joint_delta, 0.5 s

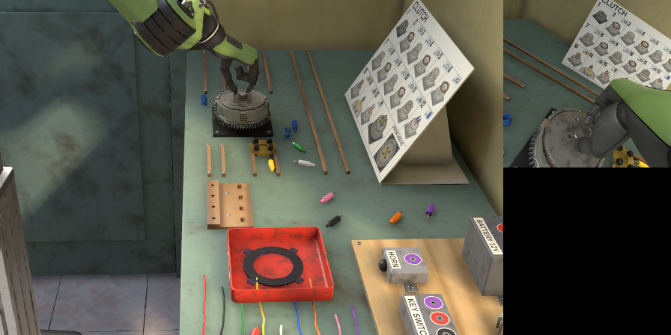R joints -14 43 93 -74 98, 359 -524 99, 10 -6 -99, 11 -99 7, 12, tips 16 28 124, 16 65 125, 7 43 70, -10 40 61. Torso joints 918. Base. Camera -1152 -595 814, 85 2 -53, 5 -100 3

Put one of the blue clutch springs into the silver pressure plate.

R535465525554234501t500501500i499501500m499500504r500500504 B500500500
